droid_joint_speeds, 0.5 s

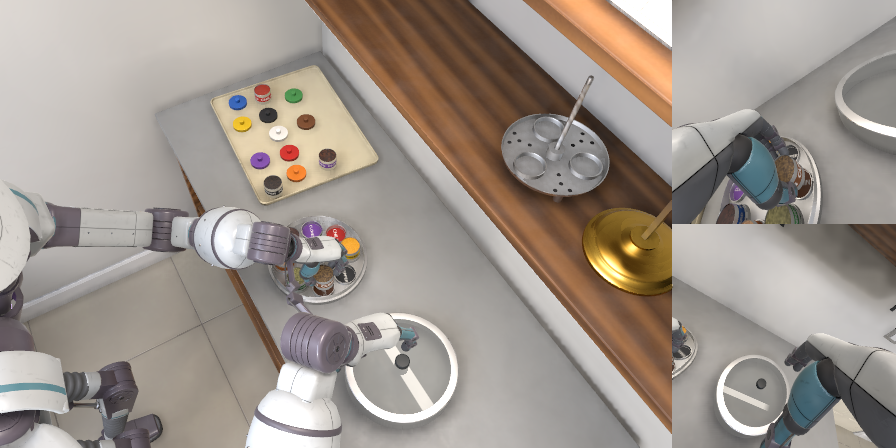R joints 88 58 -39 119 -122 93 -135, 707 -294 271, 0 0 -100, 100 0 0, 119, tips 21 -14 152, 30 130 154, 6 130 155. L joints 69 13 -41 111 8 -108 50, 725 -9 87, 1 0 -100, -99 -15 -1, 44, tips 21 -26 153, 30 -90 155, 6 -91 155. Torso joints 405. Base. Camera 490 -639 1353, 21 50 -84, 92 -40 0

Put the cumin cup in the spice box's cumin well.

[0.00, 0.00, 0.00, 0.00, 0.00, 0.00, 0.00, 0.00, 0.000, 0.000, 0.000, 0.000, 0.000, 0.000, 0.000, 0.000, 0.000, -0.09, 0.02, -0.03, -0.03, -0.05, 0.11, 0.02, 0.75, 0.000, 0.000, 0.000, 0.000, 0.000, 0.000, 0.000, 0.000, 0.000, 0.000, 0.000, 0.000, 0.000]
